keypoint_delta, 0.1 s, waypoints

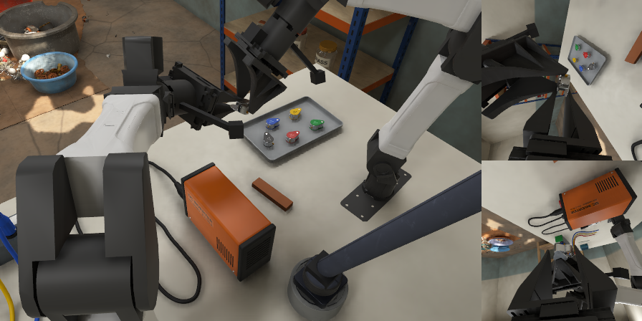R 27 421 554, -60 73 -34, 46 -3 -89, 44. L 1 420 546, 58 40 71, -32 91 -25, 17. Camera 649, 2 72 69, 100 -3 0

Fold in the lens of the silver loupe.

R490495497501500500501500500 L500500500503492502497508498
